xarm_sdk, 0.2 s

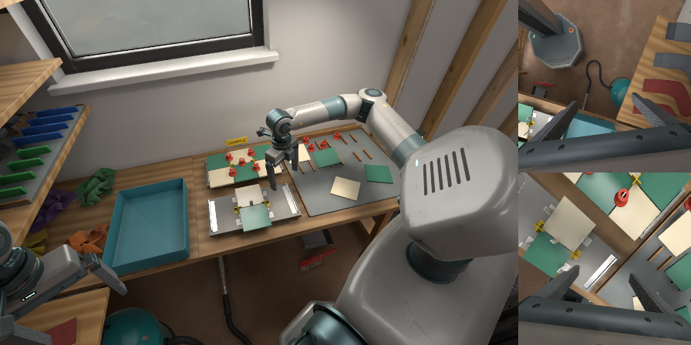R 544 -185 133, -4 -7 -100, 8 -99 6, 118. L 435 479 315, 0 0 -100, 0 100 0, 128. Base. Camera 88 289 817, 56 -43 -70, -65 -75 -6
right.set_servo_cartesian([544.3, -184.6, 132.7, 176.3, 2.4, 4.5])
right.set_gripper_position(786)
left.set_servo_cartesian([434.8, 479.2, 314.9, -179.9, -0.1, 179.9])
left.set_gripper_position(850)
base.move(0.0, 0.0, 0.0)

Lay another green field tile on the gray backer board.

right.set_servo_cartesian([554.3, -252.4, 128.9, 175.4, 4.3, 17.0])
left.set_servo_cartesian([434.9, 479.0, 315.0, -180.0, -0.1, 179.9])
